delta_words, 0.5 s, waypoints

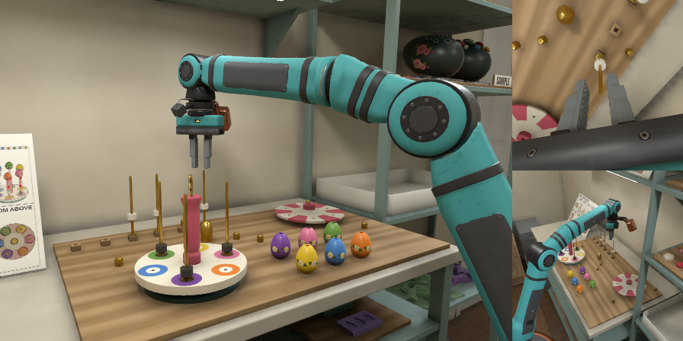R -138 131 944, 0 100 -1, -97 0 25, 22. Base. Camera 318, 0 16 99, 100 -1 0

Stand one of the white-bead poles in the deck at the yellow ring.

R right 6 down 48 away 17 B500500500
